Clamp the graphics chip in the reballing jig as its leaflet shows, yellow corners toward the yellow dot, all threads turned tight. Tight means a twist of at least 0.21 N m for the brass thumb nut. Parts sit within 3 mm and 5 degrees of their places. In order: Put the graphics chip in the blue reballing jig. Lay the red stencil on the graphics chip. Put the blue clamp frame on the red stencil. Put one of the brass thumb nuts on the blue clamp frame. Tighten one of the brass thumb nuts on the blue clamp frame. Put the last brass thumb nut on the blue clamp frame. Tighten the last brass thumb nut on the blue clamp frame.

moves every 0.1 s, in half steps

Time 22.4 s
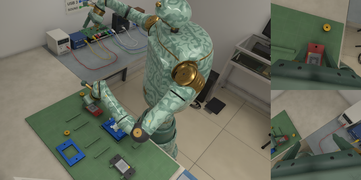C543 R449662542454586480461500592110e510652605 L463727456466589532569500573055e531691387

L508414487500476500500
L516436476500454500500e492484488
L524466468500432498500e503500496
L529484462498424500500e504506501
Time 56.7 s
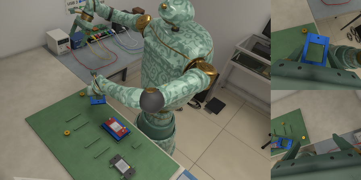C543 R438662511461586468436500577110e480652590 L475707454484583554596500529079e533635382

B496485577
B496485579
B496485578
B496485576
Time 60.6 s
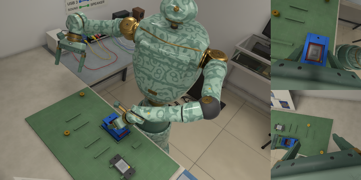C543 R441662451482586453406500535110e437652538 L503719418459582539569500573079e590644387

hold
L500506500
L500512500
L500514502
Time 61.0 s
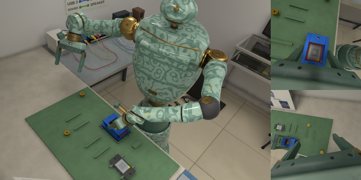C543 R441662451482586453406500535110e437652538 L503720418459582539569500573079e590645387

L500514502
hold
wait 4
L500502500
L500502498
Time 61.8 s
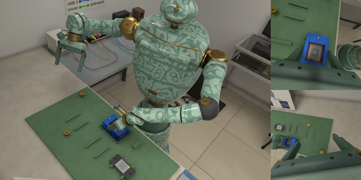C543 R441662451482586453406500535110e437652538 L503722418459582539569500573079e590646387

hold
L503502496
L503502496
hold
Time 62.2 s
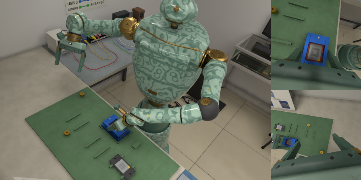C543 R441662451482586453406500535110e437652538 L504722418459582539569500573079e590646387

hold
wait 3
L500506498
L502512500
L502510500
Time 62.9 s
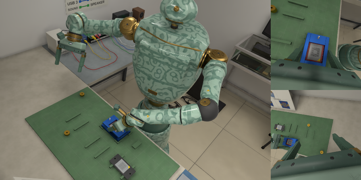C543 R441662451482586453406500535110e437652538 L504724418458582539569500573079e590647388

hold
hold
L500500500500500498514
hold
hold
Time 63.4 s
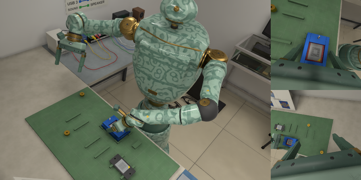C543 R441662451482586453406500535110e437652538 L504724418459582539569500573093e590648388

hold
hold
hold
R505520509505502497460 L502478500
R511544520511504494460 L505456497
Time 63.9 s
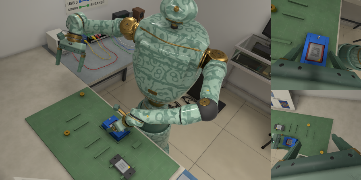C543 R441664452483587454407501536089e437652539 L504723418459582539569500573093e590646387

R515568533517506493460 L517440485
R517584540522506490474 L532436467
R519592542526508488500 L549446450498500498500
R521594544526508488500 L562460438
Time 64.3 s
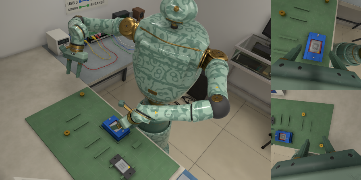C543 R445682460488594469409501541044e439652544 L510710411459583538568500573093e599638384

R521592544524508488500 L567468433498500498500
R523594545526508488500 L569472431498500498500
R521594544526508488500 L571476431499500496500e566484495
R519592542524508490500 L571480429499502496500e563486499
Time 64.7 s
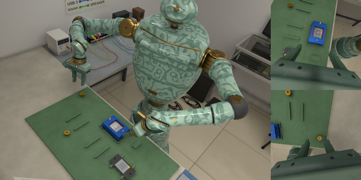C543 R449703469495599488411501546044e440654547 L525704397460584537568500573093e614635382

R516586535520506491500 L571484429496502497500e559490502
R512576524515504495500 L571486429496500497500e556496504
R508558514509502497500 L571492429499500496500e550500505
R503540505 L571498429499500496500
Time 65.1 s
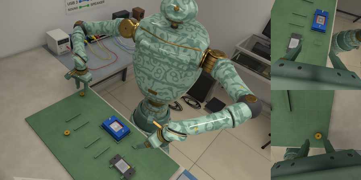C543 R452719475500600500413500549044e442661546 L541701382462585536568500573093e627634383

R500520500 L567498433
L561500440498500498500
L546500455
L532500469498500498500
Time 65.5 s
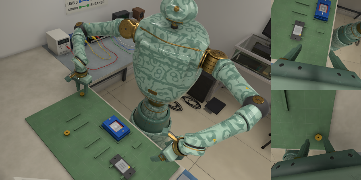C543 R452722474500600500413500549044e442662546 L554700369463586535568500573093e634635384

R500500502 L515500484
hold
hold
hold
hold
